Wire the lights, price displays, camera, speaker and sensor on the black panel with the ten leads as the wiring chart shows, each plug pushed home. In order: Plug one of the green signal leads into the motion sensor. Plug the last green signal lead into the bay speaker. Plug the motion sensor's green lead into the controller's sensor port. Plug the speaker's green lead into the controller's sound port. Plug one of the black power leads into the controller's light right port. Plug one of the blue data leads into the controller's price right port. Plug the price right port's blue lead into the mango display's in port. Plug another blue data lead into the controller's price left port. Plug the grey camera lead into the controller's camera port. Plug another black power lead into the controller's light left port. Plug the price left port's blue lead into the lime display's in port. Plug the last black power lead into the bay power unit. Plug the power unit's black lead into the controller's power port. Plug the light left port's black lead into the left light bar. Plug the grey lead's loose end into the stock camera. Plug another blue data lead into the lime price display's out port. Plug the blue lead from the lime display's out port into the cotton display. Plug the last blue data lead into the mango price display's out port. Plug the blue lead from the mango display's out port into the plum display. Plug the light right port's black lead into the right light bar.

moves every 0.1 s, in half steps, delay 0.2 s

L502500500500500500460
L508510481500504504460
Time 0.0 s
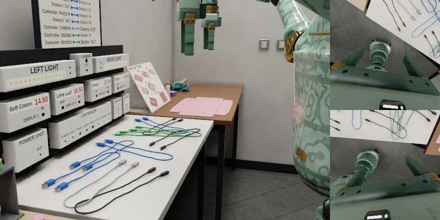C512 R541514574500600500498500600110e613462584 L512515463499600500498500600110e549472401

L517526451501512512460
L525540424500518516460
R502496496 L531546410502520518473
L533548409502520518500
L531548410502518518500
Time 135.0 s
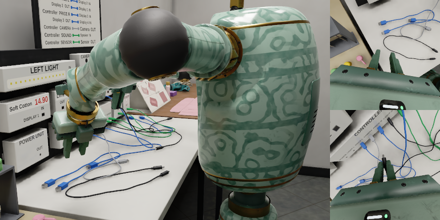C512 R448575552471593524563500577010e517540584 L441575442471586543583501556028e495506360

R427566447507464513500
R430568459505468511500
R432568471503472510500
R443556487501476508500
R456544498502482504500
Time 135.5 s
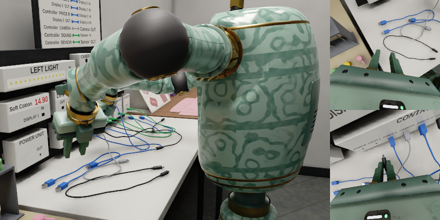C512 R431591540458589519540499592010e513548571 L441575442471586543583501556028e495506360

R476524504
R491508505500498502500
hold
hold
hold
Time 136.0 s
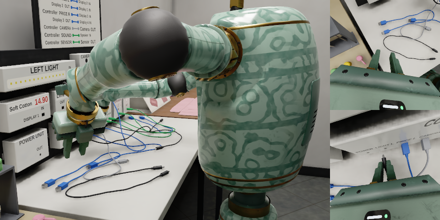C512 R423599539454587515530500595010e511549565 L441575442471586543583501556028e495506360

hold
R500500502
R497500506
R495500510
R495500510
R495498510
R495498510
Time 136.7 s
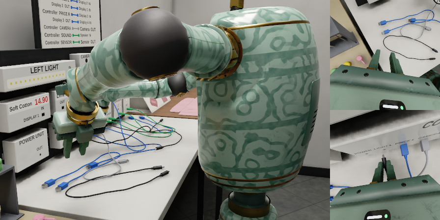C512 R422599540454588515531500595010e511549565 L441575442471586543583501556028e495506360

R493500507
R491500505
R490500503
R490500503
R490498503
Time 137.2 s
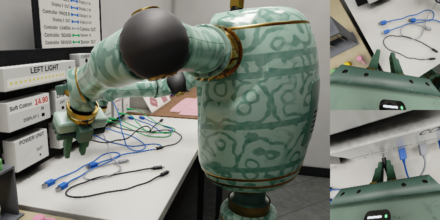C512 R420599543454588515531500595010e510548565 L441575442471586543583501556028e495506360

R487500505
R485500507
R483500508
R479500510
R477500510
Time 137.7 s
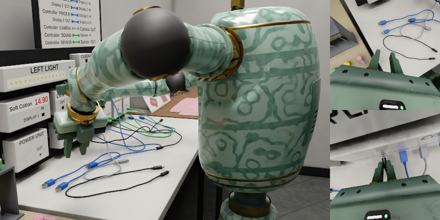C512 R419599543455588514531500595010e509547563 L442575442470585543583501556028e495506360

R473498511502500504500
R498500502502500502500
R502498500502500504500
R502500500
hold
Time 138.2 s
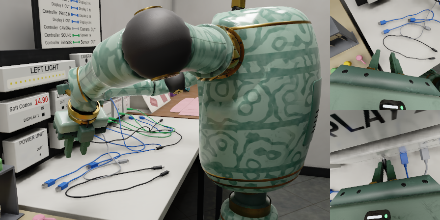C512 R418599543456589514531500595011e509547563 L441576442471586543583501556028e495506360

hold
hold
R500496502500500502510
R500496502500500502507
hold
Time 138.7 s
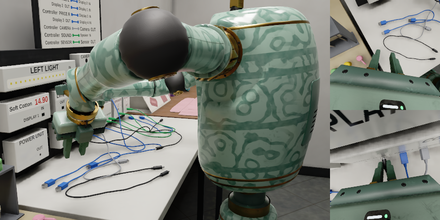C512 R418599543455588514530500595012e509547563 L441575442471586543583501556028e495506360

hold
R502500500
R504500498502500502500
R506500499502500502482
hold
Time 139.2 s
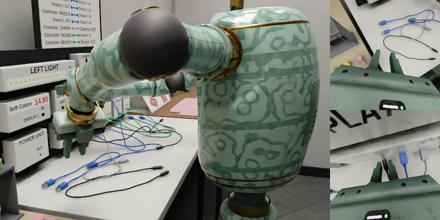C512 R418599543454588515531500595018e509547563 L441575442471586543583501556028e495506360

R502498500
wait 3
R500498502
R496498502
R492498503
R487500505
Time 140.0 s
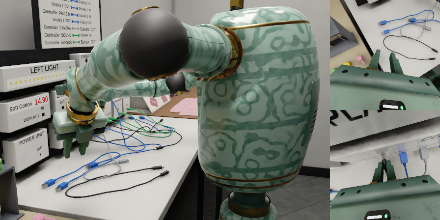C512 R418599543454588515530500595011e509547563 L441575442471585543583501556028e495506360

R485500507
R483500506
R481500508
R479500508
R479500508
